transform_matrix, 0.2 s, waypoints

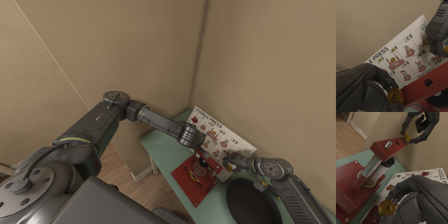R 444 -162 208, 0 0 -100, 40 92 0, 23, tips 12 20 105, 20 56 105, 6 55 105, -8 36 47, -18 35 43. L 448 15 289, -1 -1 -100, -95 31 1, 22, tips 12 -21 105, 20 -55 105, 5 -56 105, -8 -36 47, -18 -35 43. Base. Camera 129 33 803, 65 29 -70, 41 -91 0
right matrix: -0.916 0.402 0.000 0.444 0.402 0.916 0.001 -0.162 0.000 0.001 -1.000 0.208; gripper: 0.023; thumb: 0.012 0.020 0.105; index: 0.020 0.056 0.105; middle: 0.006 0.055 0.105; ring: -0.008 0.036 0.047; little: -0.018 0.035 0.043
left matrix: -0.308 -0.951 -0.010 0.448 -0.951 0.308 -0.006 0.015 0.009 0.007 -1.000 0.289; gripper: 0.022; thumb: 0.012 -0.021 0.105; index: 0.020 -0.055 0.105; middle: 0.005 -0.056 0.105; ring: -0.008 -0.036 0.047; little: -0.018 -0.035 0.043
base: 0.000 0.000 0.000

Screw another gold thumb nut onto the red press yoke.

right matrix: -0.936 0.353 -0.004 0.458 0.353 0.936 0.010 -0.136 0.007 0.008 -1.000 0.269; gripper: 0.008; thumb: 0.014 0.037 0.100; index: 0.019 0.046 0.102; middle: 0.005 0.049 0.103; ring: -0.008 0.036 0.046
left matrix: -0.309 -0.951 -0.010 0.448 -0.951 0.309 -0.006 0.015 0.009 0.008 -1.000 0.290; gripper: 0.007; thumb: 0.016 -0.040 0.100; index: 0.019 -0.046 0.102; middle: 0.006 -0.048 0.102; ring: -0.009 -0.036 0.047
